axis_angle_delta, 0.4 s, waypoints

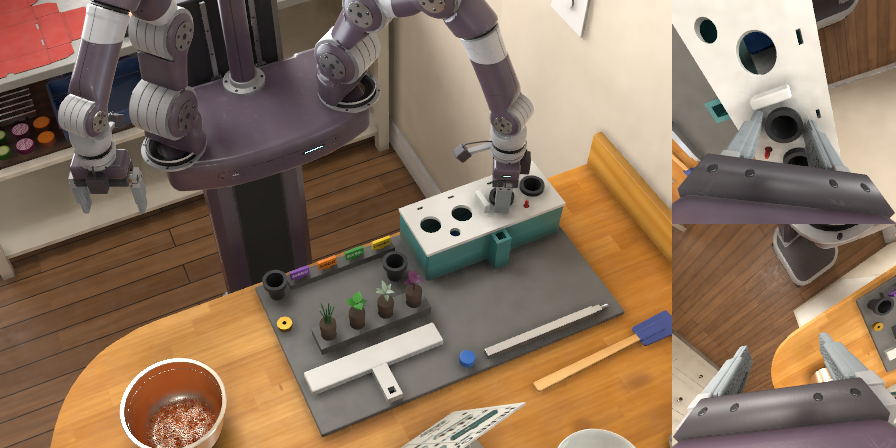R 182 -333 261, 0 0 -100, 42 91 0, 94. L 358 393 118, 1 1 -100, -87 49 0, 59. Base. Camera 1378 -324 1519, -60 21 -77, 38 92 -5

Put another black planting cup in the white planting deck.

right position: 0.0 0.0 0.0
left position: 0.1 -0.9 3.3; gripper: 6.2
base: 0.0 0.0 0.0
